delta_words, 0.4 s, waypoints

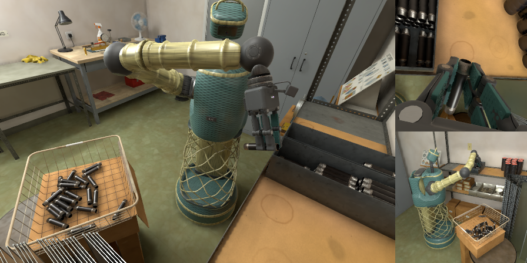R 208 316 409, 22 85 -48, -74 -17 -65, 21. Base. Camera 1587, 3 58 81, 100 -6 0

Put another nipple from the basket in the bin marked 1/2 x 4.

R right 48 up 3 away 1 tipaway 4 ccw 7 tipleft 4 close 20 B500500500
